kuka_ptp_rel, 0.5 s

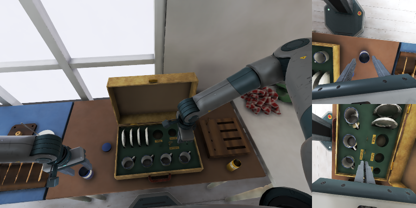R joints 84 32 -126 124 -120 62 11, 421 -153 107, 1 0 -100, 100 0 1, 4. L joints 69 63 -118 137 -133 68 -80, 325 308 102, 0 0 -100, -25 97 0, 64. Torso joints 846. Base. Head -5 53. Camera 129 -6 803, 60 -6 -80, -9 -100 0

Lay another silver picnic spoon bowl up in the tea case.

R: PTP_REL {A1 -1.26, A2 -0.42, A3 -0.59, A4 -1.36, A5 -1.20, A6 -0.82, A7 0.02}
R: GRIP(0.2)
L: PTP_REL {A1 -0.04, A2 -0.04, A3 -0.01, A4 -0.06, A5 -0.03, A6 -0.03, A7 0.01}
